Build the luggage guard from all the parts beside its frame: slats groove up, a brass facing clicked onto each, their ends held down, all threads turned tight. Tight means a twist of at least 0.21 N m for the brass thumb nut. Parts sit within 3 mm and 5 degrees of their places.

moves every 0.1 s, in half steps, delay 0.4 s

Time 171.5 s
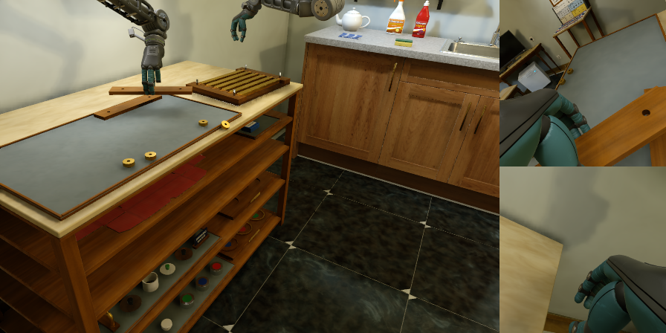C530 R489575697500600500433500574026t515527624i524567625m506567625r490540566e574526621 L420590544499600500494500600046t514491624i524430626m506430626r490457556e385494506

L582500582502534500500e519550645
L579500581500534500500e526538654
L580500583500534498500e537524658
L580500583500534498500e545508659
L577502577500532498500e554496652
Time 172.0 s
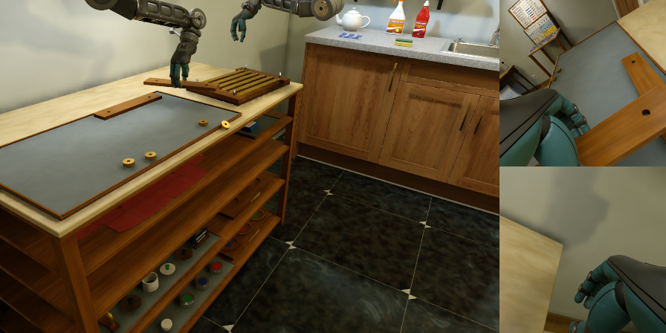C530 R489575697500600500433500574026t515527624i524567625m506567625r490540566e574526621 L441590565500600500525500597046t514491624i524430626m506430626r490457556e391516531

L558510558500524500500e548490616
L534518537500516500500e536494565
L514516514
hold
hold
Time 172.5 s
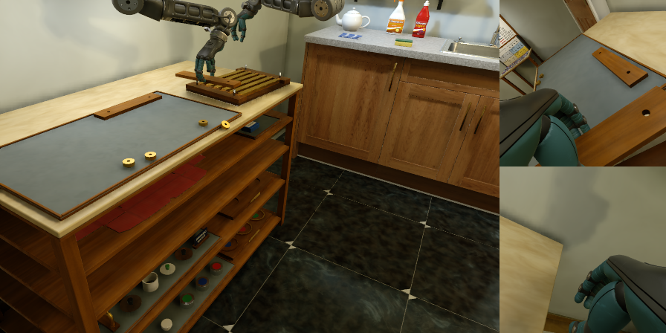C530 R489575697500600500433500574026t515527624i524567625m506567625r490540566e574526621 L462591586500600500553500585046t514491624i524430626m506430626r490457556e401521571

hold
L502504498502500502500
L503510495503502504500
L503514495501502504500
L500512498
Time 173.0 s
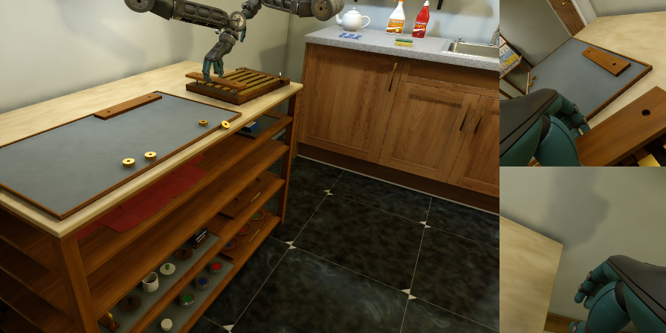C530 R489575697500600500433500574026t515527624i524567625m506567625r490540566e574526621 L467593591500600500559500581046t514491624i524430626m506430626r490457556e406521579

L498510500
L500506500
L502504500
hold
hold
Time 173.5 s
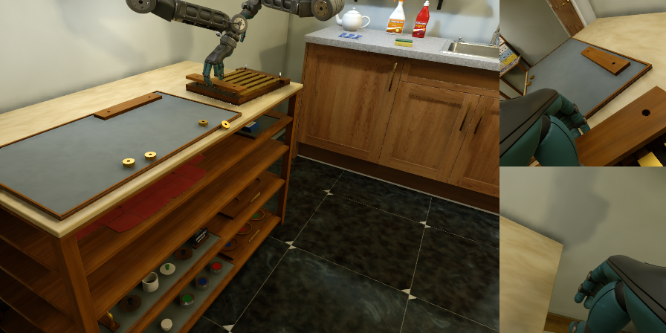C530 R489575697500600500433500574026t515527624i524567625m506567625r490540566e574526621 L467596590498600501560501580046t514491624i524430626m506430626r490457556e408521580

hold
L500504500
L500508500
L502508498498500500500
L504506497
L502504502
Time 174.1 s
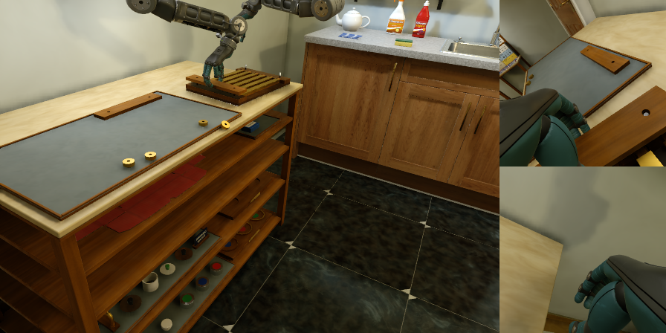C530 R489575697500600500433500574026t515527624i524567625m506567625r490540566e574526621 L467597590498600501560501580046t515491624i524430626m506430626r490457556e408522580

L501502504
L499502504
L494502503
L494502499
L497502494
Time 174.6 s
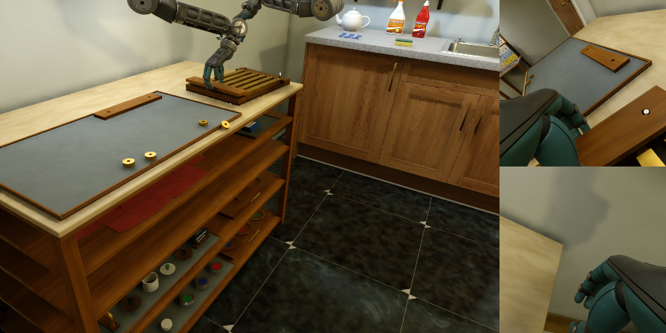C530 R489575697500600500433500574026t515527624i524567625m506567625r490540566e574526621 L467599590498600500560502580046t515491624i524430626m506430626r490457556e409522580

L499510496
L502516502
L502512502
hold
L500500500
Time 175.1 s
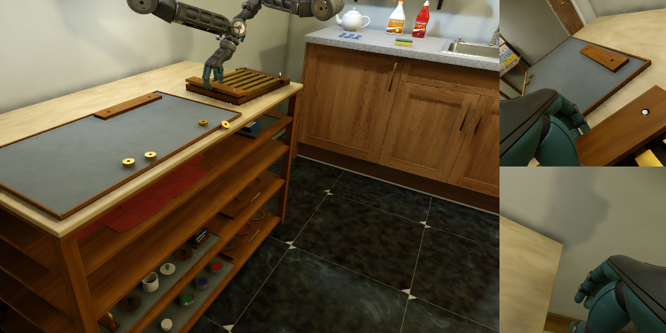C530 R489575697500600500433500574026t515527624i524567625m506567625r490540566e574526621 L467599590498600500560501580046t515492624i524430626m506430626r490457556e409522579

hold
Lt502481499i499509498m500508498
Lt500494500i500503499m500503499
Lt500501500i500499500m500499500
Lt500503500i500497500m500497500
Lt500504500i500495500m500495500
Lt500508499i500483499m500483499r500502504
Lt500504500i500486500m500486500r500501505
Lt500498500i499492500r500501506
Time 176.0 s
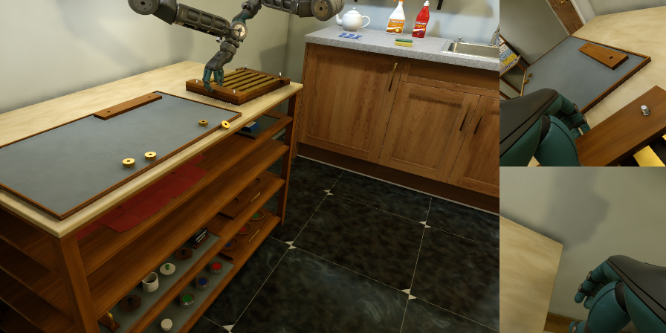C530 R489575697500600500433500574026t515527624i524567625m506567625r490540566e574526621 L467601590498600500560502580049t515493624i524429626m506429626r490457556e410522580

L500498500t500493500m500499500r500501506
L498482500
L491464497500494500500r500501503
L465454481500476500500
L438456463500458500500e415466459
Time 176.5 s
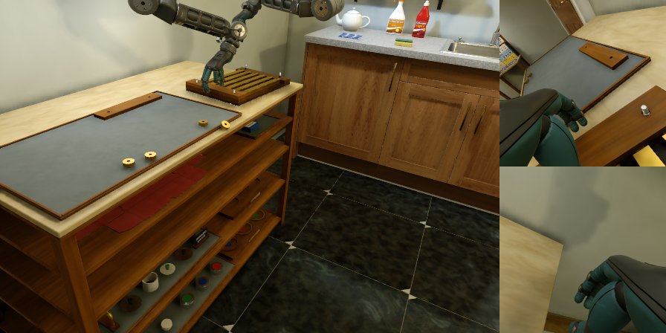C530 R489575697500600500433500574026t515527624i524567625m506567625r490540566e574526621 L467601590498600500560502580070t515499624i524413626m506413626r490458561e410522580

L413474451500442500500e399456435
L405492448500436500500
L402504444498432500500
L402506444498432500500
L401506447500432500500
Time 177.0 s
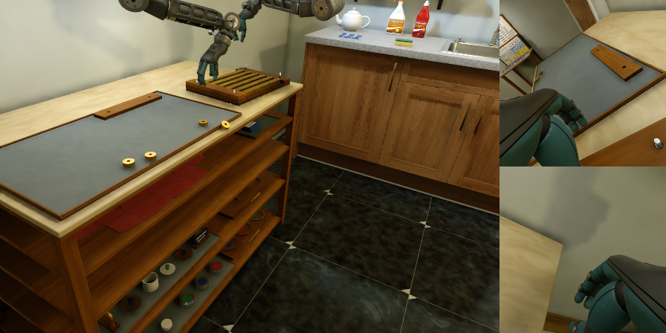C530 R489575697500600500433500574026t515527624i524567625m506567625r490540566e574526621 L461593586498600500547501589064t515493624i523414626m506414625r490460566e400519575

L403504446500434500500e457438369
L402504444500434500500
L402504444500434500500
L400506445502434500500
L402506444502434500500
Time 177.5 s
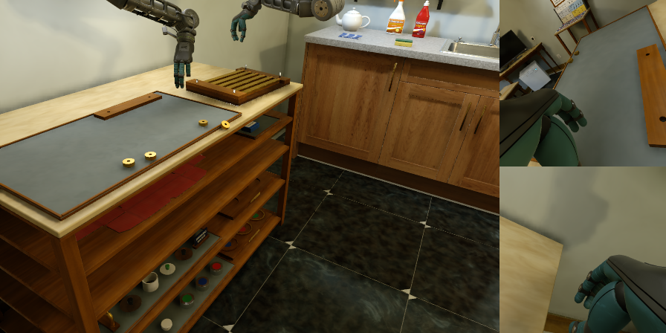C530 R489575697500600500433500574026t515527624i524567625m506567625r490540566e574526621 L436593573499600499488501599064t515493624i523414626m506414625r490460566e379505547

L407510446502436500500
L414516453502440500500
L440528467502460500500
L471536482502480500500
L493526495500494500500
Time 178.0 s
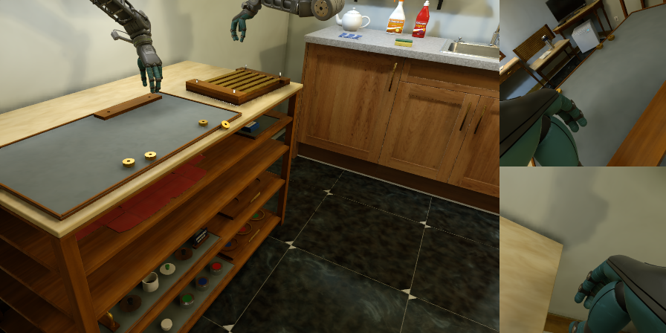C530 R489575697500600500433500574026t515527624i524567625m506567625r490540566e574526621 L410594559500600499434501575064t515493624i523414626m506414625r490460566e374488518

hold
L500500500
hold
hold
hold
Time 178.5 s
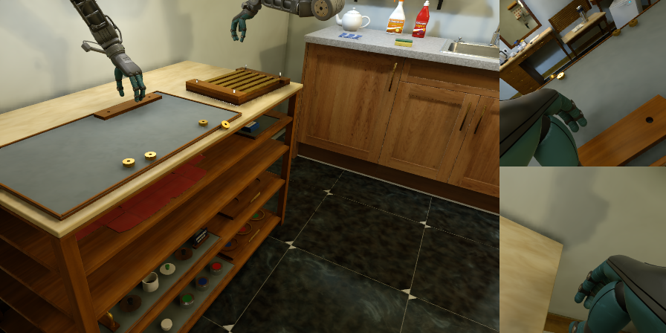C530 R489575697500600500433500574026t515527624i524567625m506567625r490540566e574526621 L397600551500600500414500551064t515493624i523414626m506414625r490460566e375483512

L502512500
L502522500
L504528499
L502526498
L505518495
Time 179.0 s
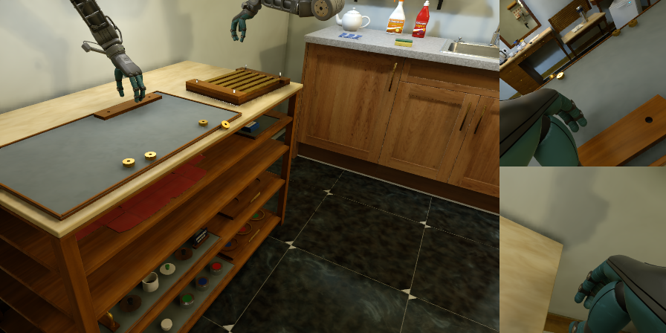C530 R489575697500600500433500574026t515527624i524567625m506567625r490540566e574526621 L397600551500600500414500552064t515493624i523414626m506414625r490460566e375483512

L509508493
L507504495
L504506497
L500506502
Lt500499501
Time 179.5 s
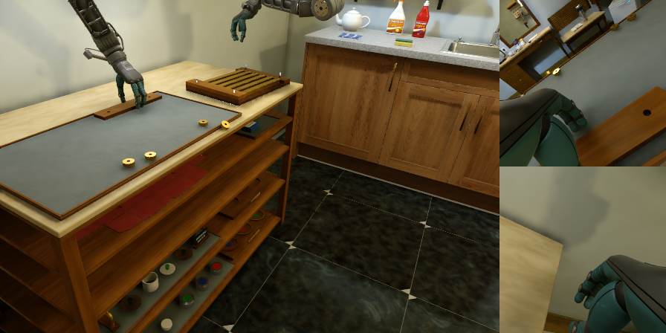C530 R489575697500600500433500574026t515527624i524567625m506567625r490540566e574526621 L398606551500600500414500552064t515493624i523414626m506414625r490460566e376487514

hold
Lt500499500
Lt500496500i500504500m500505500
hold
Lt500501500i500504500m500505500
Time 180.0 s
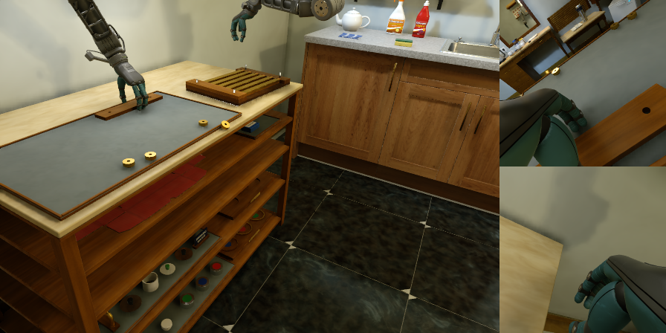C530 R489575697500600500433500574026t515527624i524567625m506567625r490540566e574526621 L399607550500600500414500552065t515493624i523414626m506414625r490460566e376488514

Li500504500m500505500
Li500504500m500505500
Li500505500m500505500
Lt500501500i500505500m500505500
Li500506500m500505500
Li500506500m500506500
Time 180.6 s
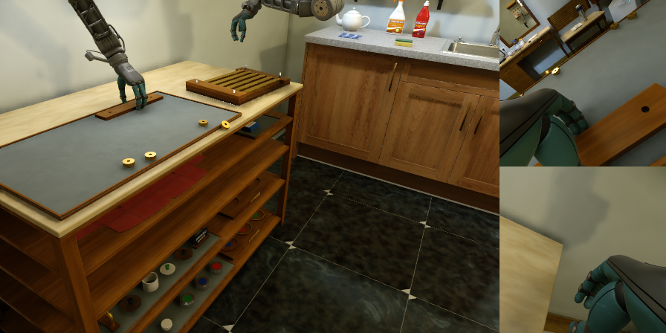C530 R489575697500600500433500574026t515527624i524567625m506567625r490540566e574526621 L399607550500600500414500552058t515492625i523419626m506420626r490460566e376488514

Li500506500m500500499
Li500506500m500498500
Lt500498500i500501500m500502500
Lt501489500i500504499m500507499r500500499
Lt501480499i499507498m500510497r500500497
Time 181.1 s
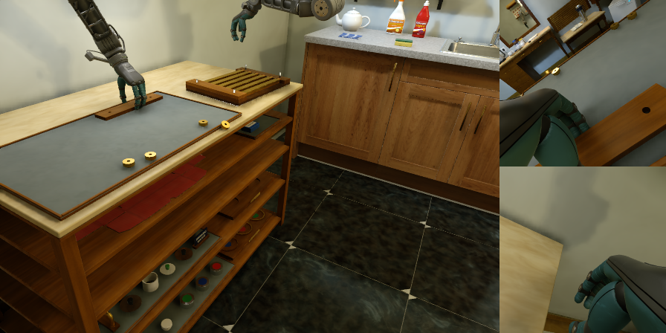C530 R489575697500600500433500574026t515527624i524567625m506567625r490540566e574526621 L399607550500600500414500552051t515494625i523427626m506428626r490460566e376488514

L500498498t501476498i499511497m500510497
L500488498r500500497
L500472500t501476497i499512497m499511496r500500497
L498446502t502476497
L498428500r500500497
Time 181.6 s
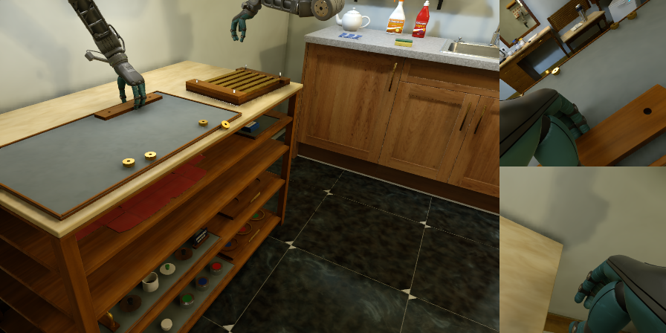C530 R489575697500600500433500574026t515527624i524567625m506567625r490540566e574526621 L399607551500600500414500552047t515493625i524430626m506430625r490460564e376488514

L500432498
L500448500m500511497r500499497
L500472502
hold
Lr500499499
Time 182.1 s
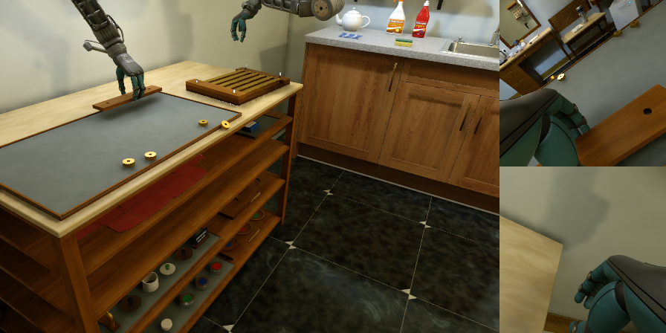C530 R489575697500600500433500574026t515527624i524567625m506567625r490540566e574526621 L398597550500600500414500552046t515492625i524430626m506430625r490460560e375481510

hold
B501499500
Lr500499499 B502495500
B504486500
B508475500
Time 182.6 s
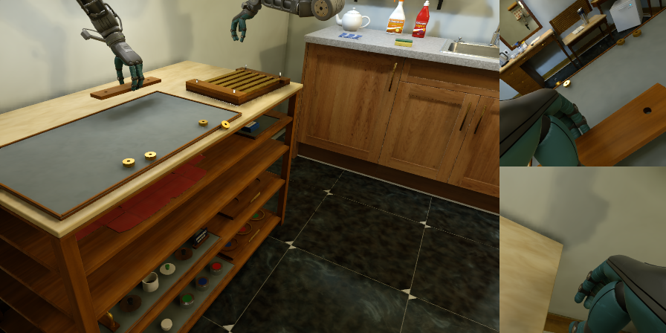C530 R489575697500600500433500574026t515527624i524567625m506567625r490540566e574526621 L398590550500600500414500552046t515492625i524430626m507430625r490458557e375477507

B512464500
B514454500
B516446500
B519441500
B521437501
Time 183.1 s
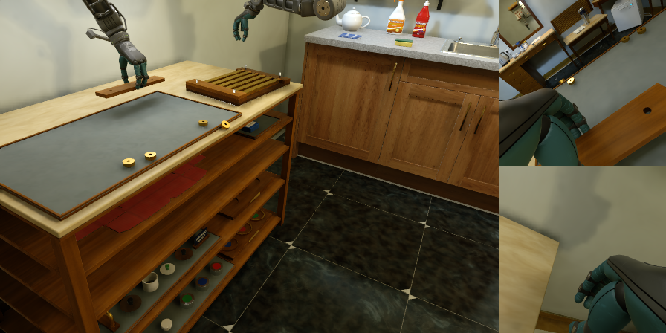C530 R493575703500600500433500574026t515527624i524567625m506567625r490540566e577526626 L402590556500600500414500552046t515492625i524430626m507430625r490457556e378477512

L498498502 B521434501
B521433500
B520434500
B519437500
B518442500
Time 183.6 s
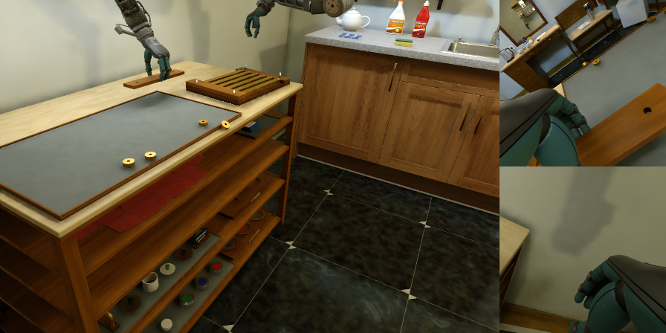C530 R508575730500600500433500574026t515527624i524567625m506567625r490540566e592526651 L417590583500600500414500552046t515492625i524430626m507430625r490457556e393477537

B517448500
B514456500
B511465500
B508476500
B504486500
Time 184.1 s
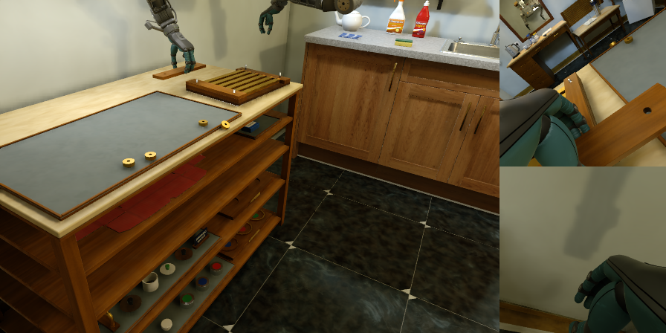C530 R526575759500600500433500574026t515527624i524567625m506567625r490540566e609526681 L435590613500600500414500552046t515492625i524430626m507430625r490457556e411477567

hold
hold
hold
hold
hold
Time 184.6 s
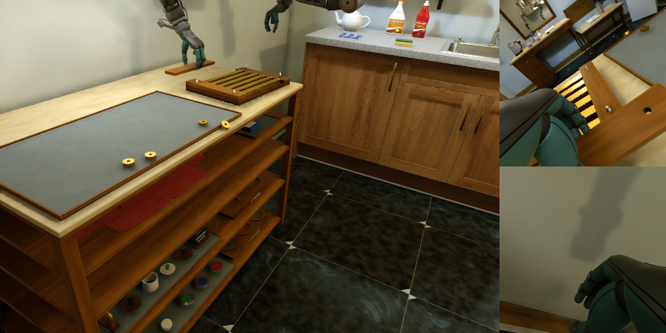C530 R533574772500600500433500574026t515527624i524567625m506567625r490540566e618526696 L443590626500600500414500552046t515492625i524430626m507430625r490457556e419477582

hold
hold
L515500508500510500500
L533500515500522500500
L550498523500530500500
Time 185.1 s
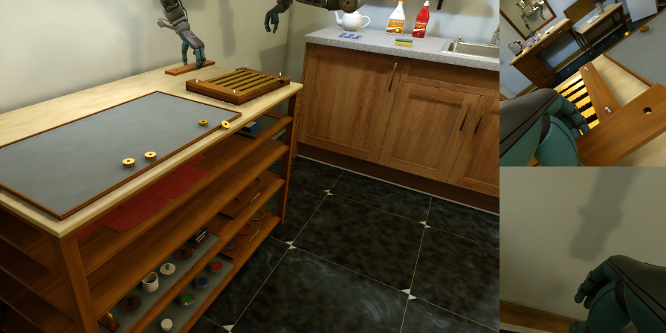C530 R533575772500600500433500574026t515527624i524567625m506567625r490540566e618526696 L442590625500600500414500552046t515492625i524430626m507430625r490457556e419477582

L554498524500534500500
L559498525500538500500
L559500527500538500500
L559500527500538500500
L559500527500538500500
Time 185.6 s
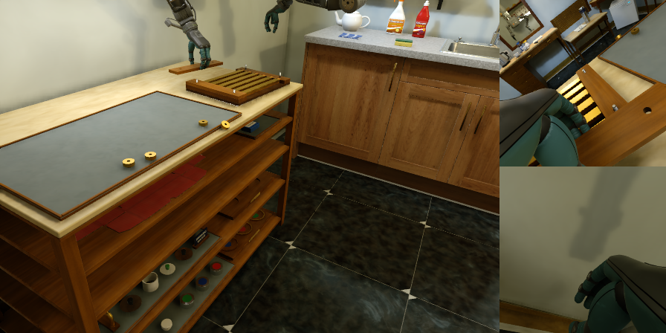C530 R533575772500600500433500574026t515527624i524567625m506567625r490540566e618526696 L450590628500600500424500565046t515492625i524430626m507430625r490457556e419480585

L559498525500538500500
L559498525500538500500
L559500525500538498500
L561500527500538498500
L561500527500538500500e517546568
